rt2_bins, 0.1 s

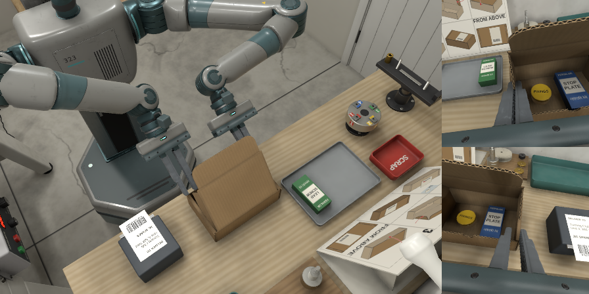R 623 52 95, 74 4 -67, 5 -100 0, 17. L 657 249 88, 84 4 -53, 5 -100 0, 2. Base. Camera 1053 -74 983, -47 25 -85, 52 85 -4

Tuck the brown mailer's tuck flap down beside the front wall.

0 128 121 134 121 131 139 221 128 128 128 128 128 128 255 128 128 128
